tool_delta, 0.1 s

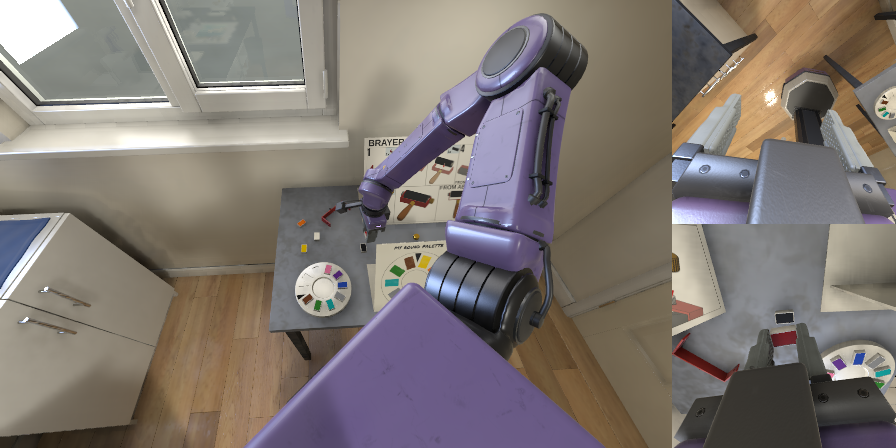R 102 643 429, 1 100 1, 21 0 -98, 29. L -510 299 31, 0 100 0, 74 0 67, 94. Base. Head -42 54. Camera 736, 0 81 59, 100 0 0

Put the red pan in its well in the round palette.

R439519500499499493496 L500500500500500500500 B500500500 E500500
